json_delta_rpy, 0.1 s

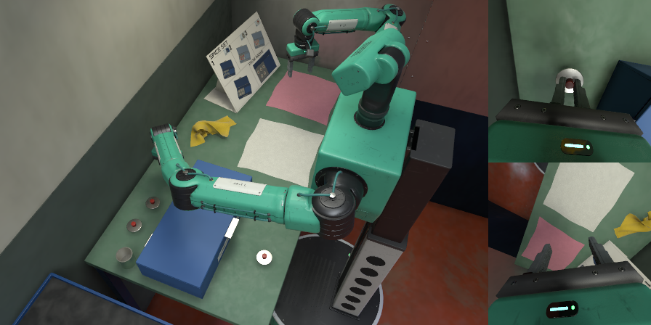R 342 -403 1181, -1 0 -100, 76 65 -1, 73. L 714 33 900, -1 1 -100, -100 -1 1, 16. Base. Camera 84 794 2135, 24 -57 -78, -93 -37 -1

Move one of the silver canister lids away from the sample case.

{"left": {"position": {"x": -1.5, "y": -14.7, "z": 3.8}, "grip": 0.09}}
